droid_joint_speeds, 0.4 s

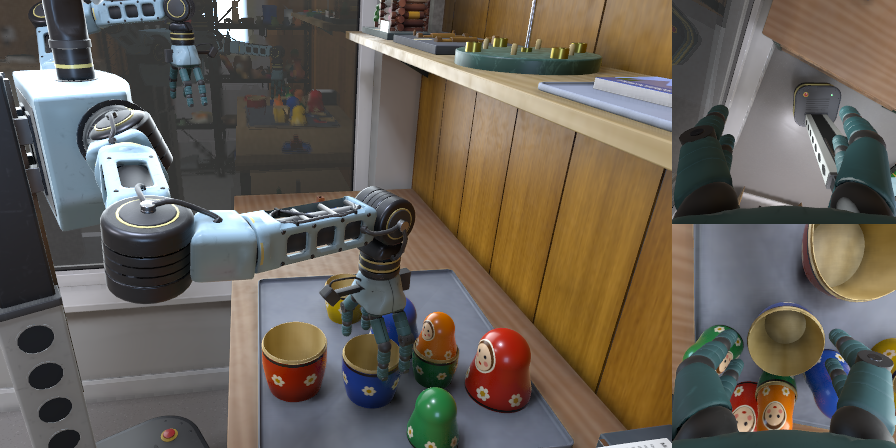R joints 111 109 -115 107 82 -87 -82, 317 -533 98, 0 0 -100, 15 99 0, 96, tips 19 -56 131, 19 55 131, -19 56 131, -19 -56 131. L joints -1 118 23 116 125 -96 124, 363 326 336, 0 0 -100, 0 -100 0, 112, tips 19 66 131, 19 -66 131, -19 -66 131, -19 66 131. Torso joints 706. Base. Camera -102 -1002 588, 53 74 -41, 82 -58 2

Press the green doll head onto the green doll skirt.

[-0.04, -0.25, 0.06, -0.74, 0.13, 0.05, -0.51, 0.15, -0.002, 0.003, 0.000, 0.000, 0.000, 0.000, 0.000, 0.000, 0.000, 0.000, 0.000, 0.000, 0.00, 0.00, 0.00, 0.00, 0.00, 0.00, 0.00, 0.00, 0.000, 0.000, 0.000, 0.000, 0.000, 0.000, 0.000, 0.000, 0.000, 0.000, 0.000, 0.000, 0.000, 0.000, 0.000, 0.000]
